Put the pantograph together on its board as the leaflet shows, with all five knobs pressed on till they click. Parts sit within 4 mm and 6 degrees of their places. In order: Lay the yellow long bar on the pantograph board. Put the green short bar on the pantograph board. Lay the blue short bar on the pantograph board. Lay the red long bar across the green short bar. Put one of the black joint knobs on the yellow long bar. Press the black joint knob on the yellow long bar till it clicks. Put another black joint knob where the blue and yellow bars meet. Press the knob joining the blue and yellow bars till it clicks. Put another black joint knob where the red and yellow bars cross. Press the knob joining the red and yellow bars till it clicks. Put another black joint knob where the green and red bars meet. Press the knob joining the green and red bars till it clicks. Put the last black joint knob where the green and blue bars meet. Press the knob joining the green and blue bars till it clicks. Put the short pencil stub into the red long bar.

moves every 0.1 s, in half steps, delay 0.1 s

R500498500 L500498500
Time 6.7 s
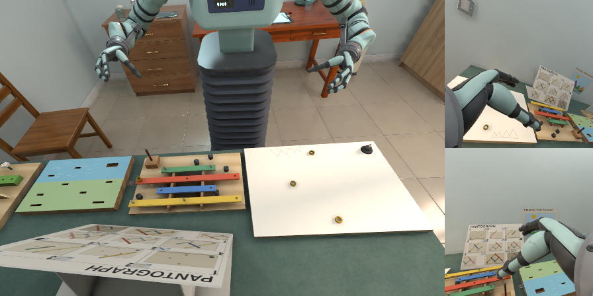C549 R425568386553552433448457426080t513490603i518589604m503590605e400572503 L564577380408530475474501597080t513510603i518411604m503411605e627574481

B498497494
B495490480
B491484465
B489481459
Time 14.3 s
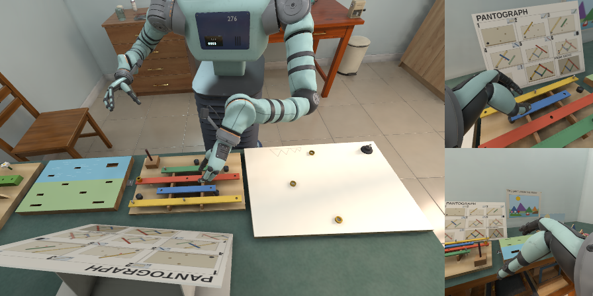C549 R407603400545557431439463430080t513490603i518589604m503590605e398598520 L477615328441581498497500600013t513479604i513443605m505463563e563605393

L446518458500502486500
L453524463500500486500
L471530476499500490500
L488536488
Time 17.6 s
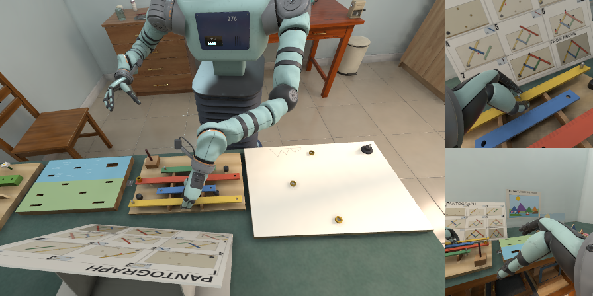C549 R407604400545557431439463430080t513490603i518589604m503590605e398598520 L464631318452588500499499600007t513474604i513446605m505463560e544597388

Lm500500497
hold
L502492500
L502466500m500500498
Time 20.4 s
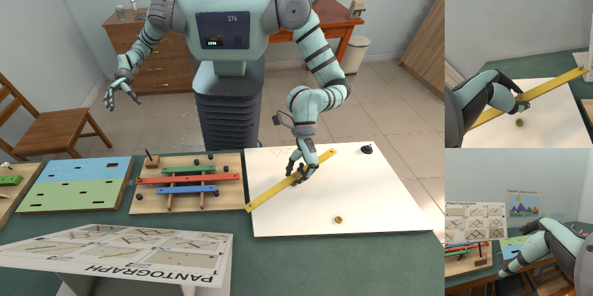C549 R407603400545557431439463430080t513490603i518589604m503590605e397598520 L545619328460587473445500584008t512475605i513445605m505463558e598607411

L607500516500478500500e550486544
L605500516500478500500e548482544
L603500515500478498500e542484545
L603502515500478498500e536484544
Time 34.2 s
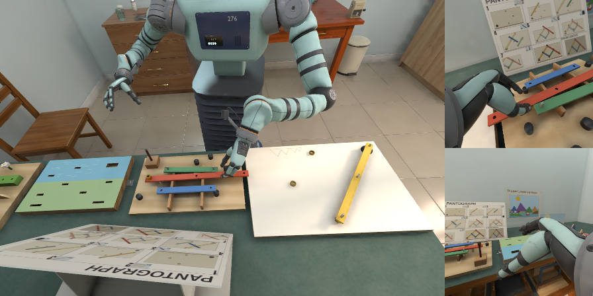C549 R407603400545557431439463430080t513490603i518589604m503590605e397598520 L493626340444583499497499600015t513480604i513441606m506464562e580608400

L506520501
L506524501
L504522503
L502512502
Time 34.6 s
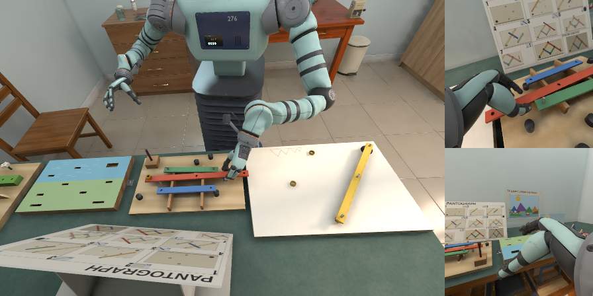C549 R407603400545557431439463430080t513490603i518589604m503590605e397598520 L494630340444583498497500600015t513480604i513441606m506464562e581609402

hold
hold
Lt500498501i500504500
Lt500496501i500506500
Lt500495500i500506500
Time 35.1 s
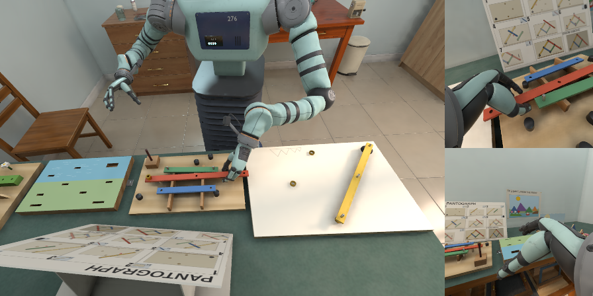C549 R407603400545557431439463430080t513490603i518589604m503590605e397598520 L494631340444583498497500600014t513480604i513442606m506464562e581610402

Lt500494500i500506500
Lt500498500i500503500
Lt500495498i500506498
Lt501491497i502509497m500500498
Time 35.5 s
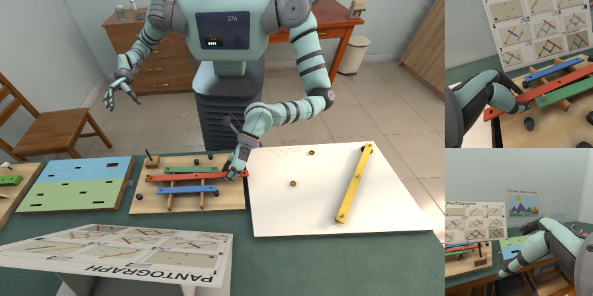C549 R407603400545557431439463430080t513490603i518589604m503590605e397598520 L494631340444583498497500600008t513476605i513447606m506464562e581610402

Lt501489497i502510497m500500497
Lt501489497
L501496496i501510497m500500497
L501496492m500500497
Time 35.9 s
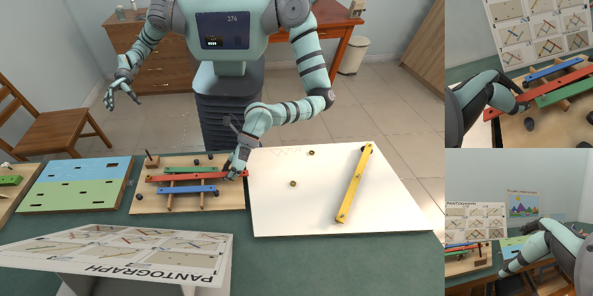C549 R407603400545557431439463430080t513490603i518589604m503590605e397598520 L494631340444583498497500600007t513476604i513448606m506463560e581610402

L501498490
L501498492t500492498i501508497
L503496496t500497499i500503499m500500501
Lt500501500i500499500
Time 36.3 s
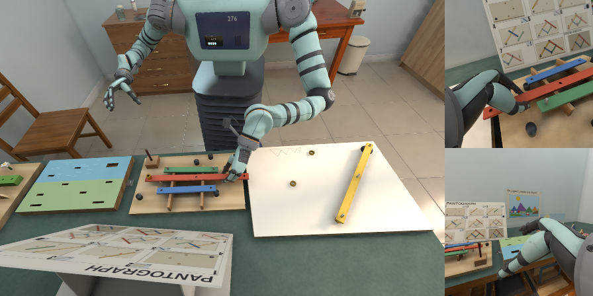C549 R407603400545557431439463430080t513490603i518589604m503590605e397598520 L494631338444583498497500600007t512475604i513448606m506463557e580609401

Lt501501500i500499500
Lt501502500i500498500
Lt501502500i500498500
Lt500504500i500496500
Lt500502500i500496500m500500501
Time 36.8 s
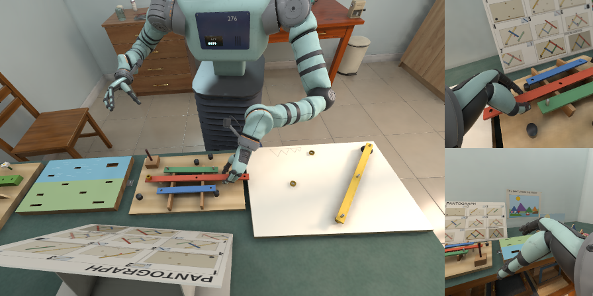C549 R407603400545557431439463430080t513490603i518589604m503590605e397598520 L494631337444583498497500600011t513478604i513445606m506463558e580609401

Lt500501500m500500502
Li500499500
L500492502m500500502
L500468502
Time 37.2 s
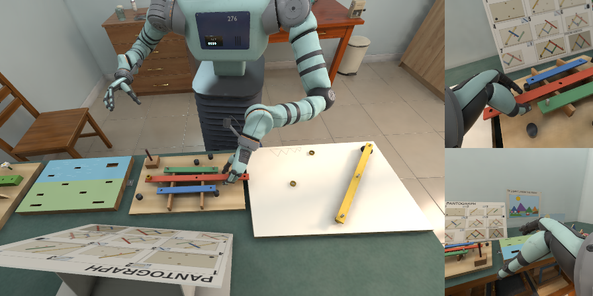C549 R407603400545557431439463430080t513490603i518589604m503590605e397598520 L494631337444583498497500600015t513480604i513442606m506463560e580609401

L497444504m500500502
L476444509500502500500
L451458515500504500500
L432476522500506500500
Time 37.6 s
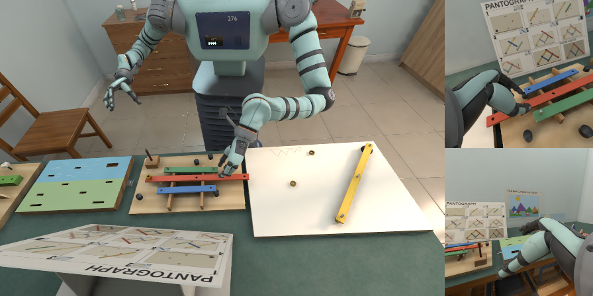C549 R407603400545557431439463430080t513490603i518589604m503590605e397598520 L490622339444583499498500600014t513480604i513442606m506464562e579607398

L422490525500506500500e440498483
L419500526500506500500e439500487
L426504523498506500500e442502493
L449516517e460506500
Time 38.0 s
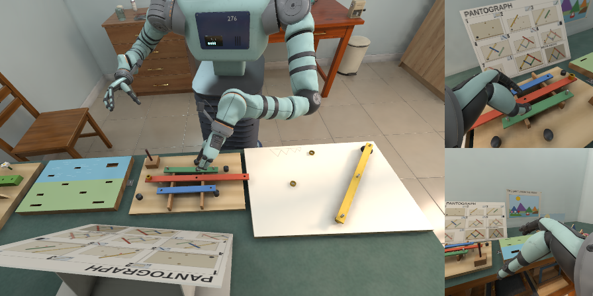C549 R407604400545557431439463430080t513490603i518589604m503590605e397598520 L473621344444583501503500600014t513480604i513442606m506464562e566607395

L474526510
L491518507
hold
hold
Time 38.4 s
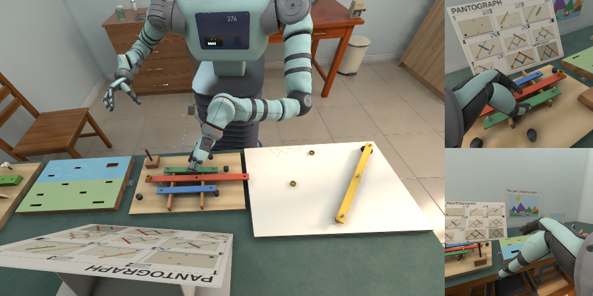C549 R407604400545557431439463430080t513490603i518589604m503590605e397598520 L467625346444583501504501600014t513480604i513442606m506464562e560608395

hold
L503510505502502500500
L505524507502504500500
L505522505
L504512503
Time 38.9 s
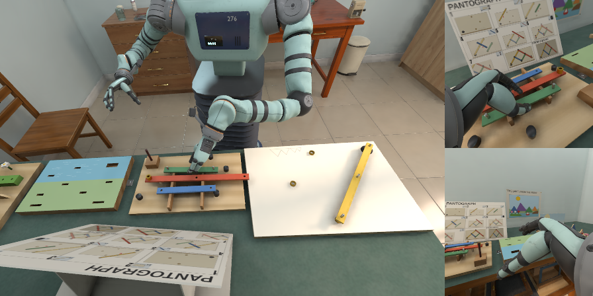C549 R407604400545557431439463430080t513490603i518589604m503590605e397598520 L467628346444583503505500600014t513480604i513442606m506464562e561609396

L502506502
L501500504
L503498507
hold
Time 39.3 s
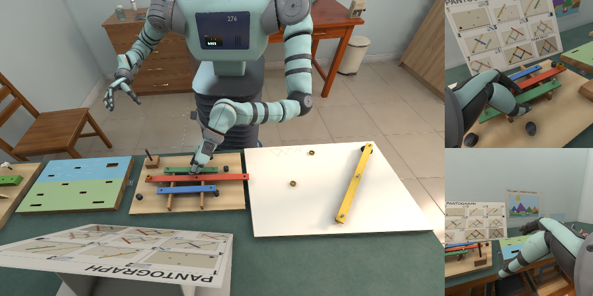C549 R407604400545557431439463430080t513490603i518589604m503590605e397598520 L467630347444583503505500600015t513480604i513442606m506464562e561610397

L502502502
L502504500t500497500i500504500
L502502500t500495500i500506500
Li500506500
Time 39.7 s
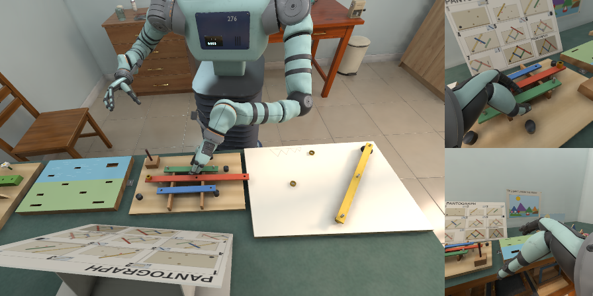C549 R407604400545557431439463430080t513490603i518589604m503590605e397598520 L467631347444583503505500600014t513480604i513442606m506464562e561610397

Lt500496500i500506500
Lt500499500i500503499
Lt500495499i501507498m500500499
Lt501491497i502510496m500500497
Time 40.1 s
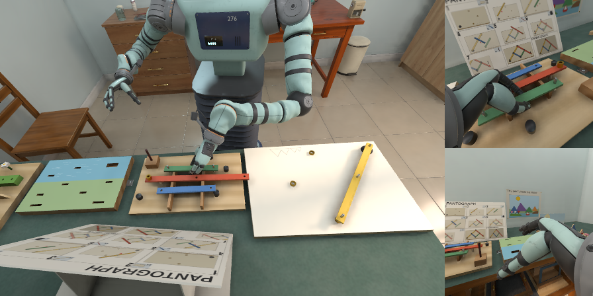C549 R407603400545557431439463430080t513490603i518589604m503590605e397598520 L467631347444583503505500600009t513477605i513447606m506463562e561610397

Lt501490497
Lt501489497i502510497m500500497
Lm500500497
hold
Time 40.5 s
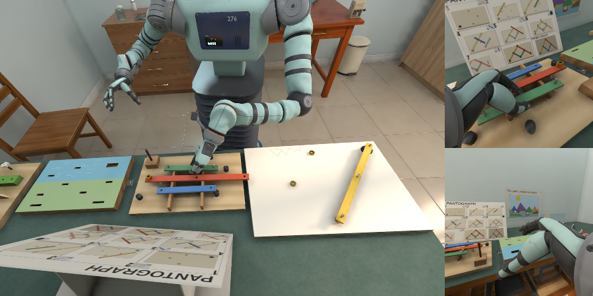C549 R407604400545557431439463430080t513490603i518589604m503590605e397598520 L467631347444583503505500600007t513476604i513448605m506463559e561610397

Li501510497m500500497
hold
L502492502
L502466502m500500498
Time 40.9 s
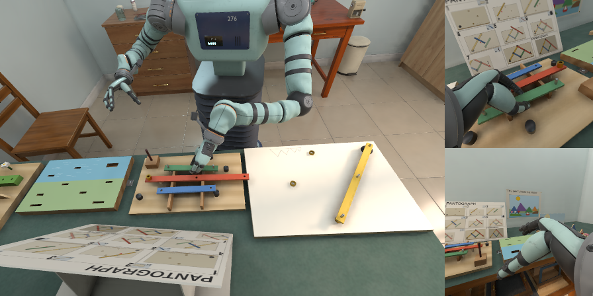C549 R407604400545557431439463430080t513490603i518589604m503590605e397598520 L467631347444583503505500600007t513476604i513448605m506463556e561610397

L502440500
L502436500e497478479
L502444502m500499498
L502466502
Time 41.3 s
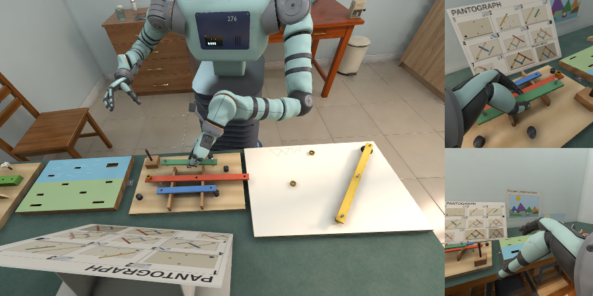C549 R407603400545557431439463430080t513490603i518589604m503590605e397598520 L467621347444583503505500600007t513476604i513448605m506463554e560607395

hold
hold
hold
L544500503500488500500t501492498i501508498
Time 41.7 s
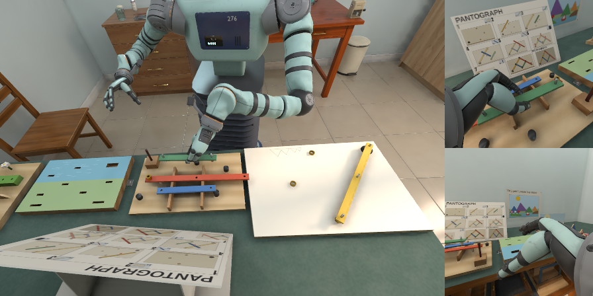C549 R407604400545557431439463430080t513490603i518589604m503590605e397598520 L467617347444583503505500600008t513476604i513448605m506462552e560606393

L586502505502476500500t501493499i501506499m500500501
L604502507500470500500t501495499m500500502
L608504506500468500500i501505499e561524539
L606506506500466500500t500496499m500501503e561518539
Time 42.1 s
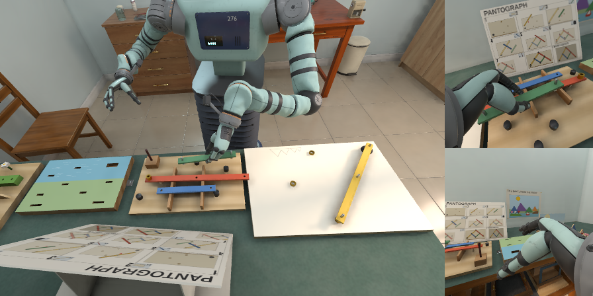C549 R407603400545557431439463430080t513490603i518589604m503590605e397598520 L485618347444583493487500599008t513476605i513447606m506462554e569611399

L606506506500466500500i500505499
L606504506500468498500i500504499m499501503
L606504506500468498500t501496499
L608504506500466498500e550508546
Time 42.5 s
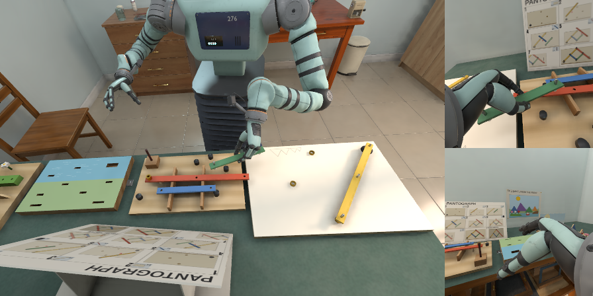C549 R407603400545557431439463430080t513490603i518589604m503590605e397598520 L508620348447583480464499593008t513476605i513447606m505464557e582614408

L608506506502466498500t501497499m500500501e550504546
L607506504500466500500e546502547
L607504504500466500500t500497499m500500501e544500547
L604504505500466498500e540498546
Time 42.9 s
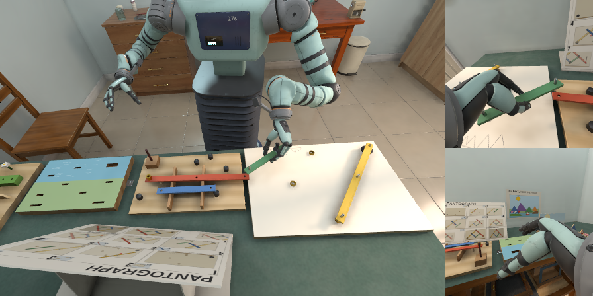C549 R407603400545557431439463430080t513490603i518589604m503590605e397598520 L532621348453582468442498581008t513476604i513447606m505464558e594616419

L602506505500468498500e536496546
L592512506500470498500e532496543
L580522504500474498500
L554530502500484498500
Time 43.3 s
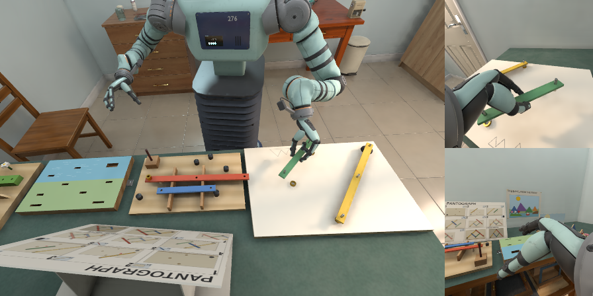C549 R407603400545557431439463430080t513490603i518589604m503590605e397598520 L553624348462583459425498566008t513477604i513447606m505464558e602615429

L528534502500492500500
L510522503500496500500
L502504502
hold
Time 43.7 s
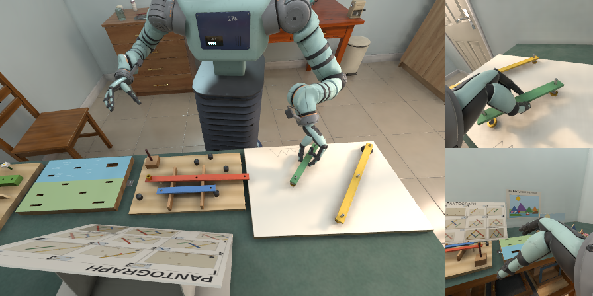C549 R407603400545557431439463430080t513490603i518589604m503590605e397598519 L559630348465583457421498562008t513477604i513447606m505464558e605614434

hold
L499498504497498495500
L497500504495496493500
L497502504
L500502502498500498500
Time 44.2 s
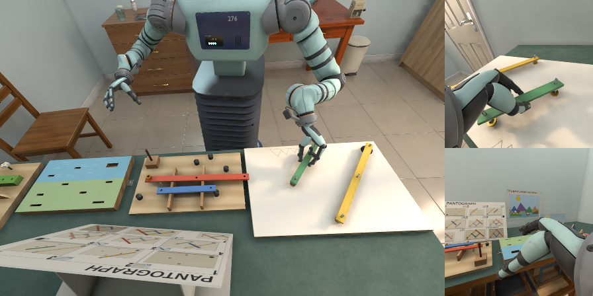C549 R407603400545557431439463430080t513490603i518589604m503590605e397598519 L559630348468583455420502560008t513477604i513447606m505464558e604615435

L502504502498500500500
L502506502
hold
hold
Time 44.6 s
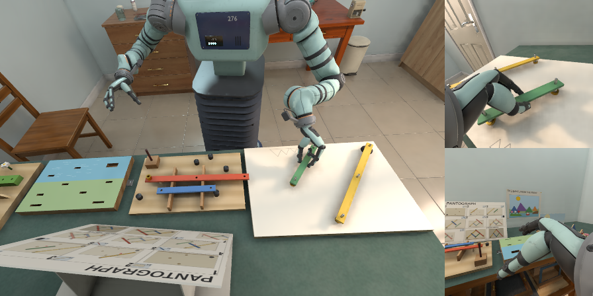C549 R407603400545557431439463430080t513490603i518589604m503590605e397598519 L559632348468583454420503560008t513477604i513447606m505464558e604615435

hold
L500494502
L502492500500502500500
L502498500
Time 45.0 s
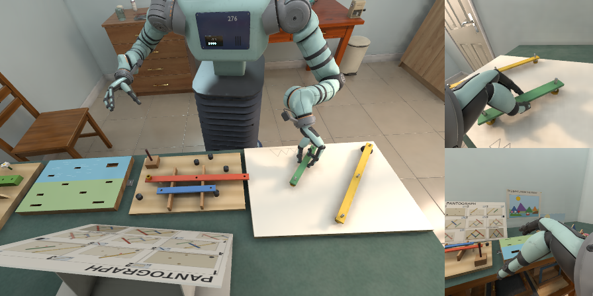C549 R407603400545557431439463430080t513490603i518589604m503590605e397598519 L559632348468583454420503560008t513477604i513447606m505464558e604615435

L500504502
hold
hold
hold
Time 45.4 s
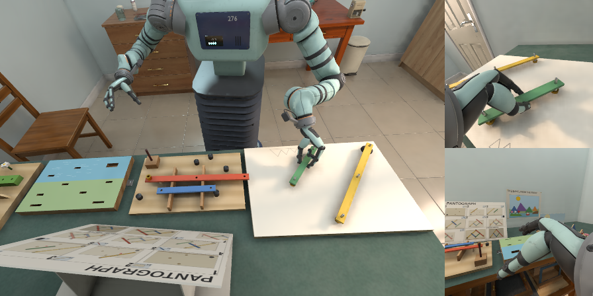C549 R407603400545557431439463430080t513490603i518589604m503590605e397598519 L559632348468583454421503561008t513477604i513447606m505464558e604615435

L502498502
L502500502t500498500i500503499
Lt500499500i500501500e505496497
Lt500501500i500499500
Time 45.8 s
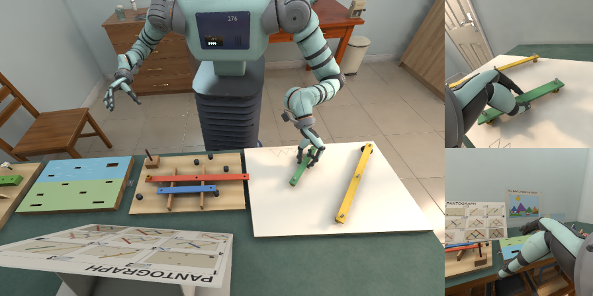C549 R407603400545557431439463430080t513490603i518589604m503590605e397598519 L559633349468583454421503561009t513477604i513447606m505464558e604615436

Lt500501500i500498500
Lt500502500i500498500
Lt500503500i500497500
Lt500503500i500496500
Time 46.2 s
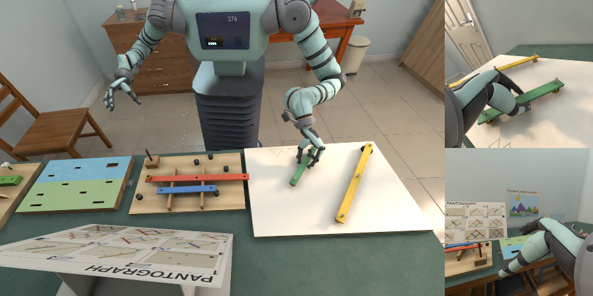C549 R407603400545557431439463430080t513490603i518589604m503590605e397598519 L559633348468583454421503561011t513478604i513445606m505464558e605615435

Lt500501500i500496500m500500502
hold
Lt500499500
Li500500499m500500502
hold
Lm500500502
hold
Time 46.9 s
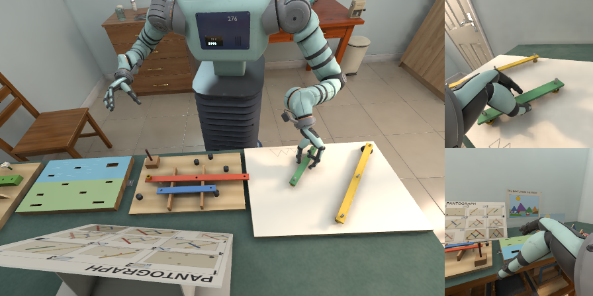C549 R407603400545557431439463430080t513490603i518589604m503590605e397598519 L559633348468583454421503561014t513480604i513442605m505464562e605615435

hold
L500466500
L496438499500502500500
L470436496503508496500e480502461
L443446488503516494500
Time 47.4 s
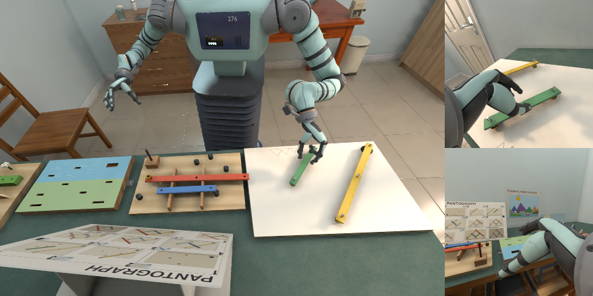C549 R407603400545557431439463430080t513490603i518589604m503590605e397598519 L557625348467583455421503562014t513479604i513441605m505464562e604615433

L422466480503522494500
L410484477505524493500e449502436
L404490478505526493500e449496436
L404492478505528493500e448494440
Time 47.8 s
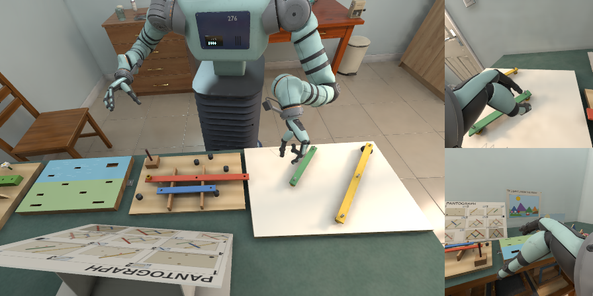C549 R407604400545557431439463430080t513490603i518589604m503590605e397598519 L539619344465586463433505574014t513479604i513441605m505464562e594616420

L404492478505528495500e446490441
L404494478505528495500e446484443
L404494478505528495500e445480445
L404494478505526495500e443476447
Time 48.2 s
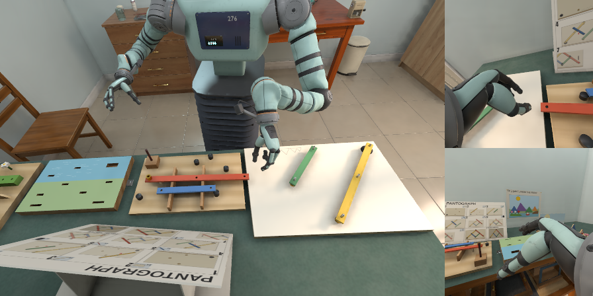C549 R407603400545557431439463430080t513490603i518589604m503590605e397598520 L517618339464590474450505587014t513479604i513441605m505464562e581614407

L402494477505526495500e443472449
L402494477503528492500e441468451
L404494478505528493500e440464455
L404494478505528495500e437460458
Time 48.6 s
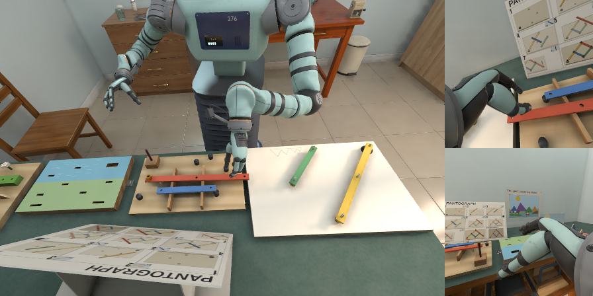C549 R407604400545557431439463430080t513490603i518589604m503590605e397598520 L495618334466593485469504595014t513479604i513441605m505464562e567607395

L406496478505528497500e437458464
L408498480505526497500e434458470
L416506481503524494500e437460476
L428516483503520496500
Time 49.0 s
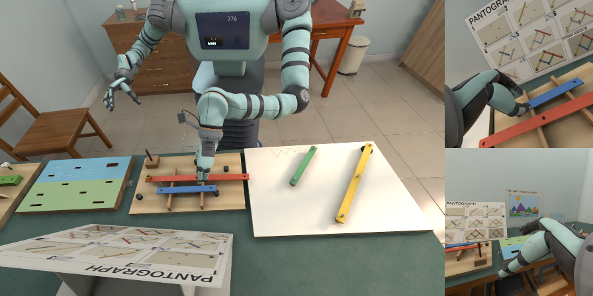C549 R407604400545557431439463430080t513490603i518589604m503590605e398598520 L474618330469595496489501599014t513479604i513441605m505464562e552598387

L455526487502514498500
L481532495
L496522499500502502500
hold
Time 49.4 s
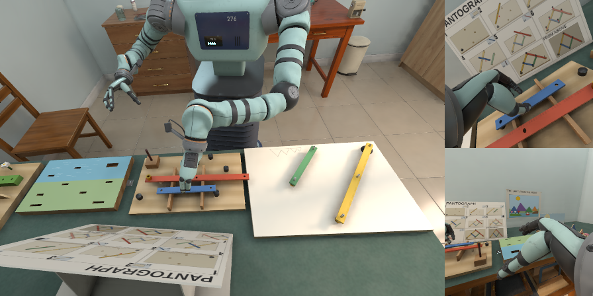C549 R407604400545557431439463430080t513490603i518589604m503590605e398598520 L465624328472596500498500600014t513479604i513441605m505464562e543594386

hold
hold
L502510500
L504524501498500502500
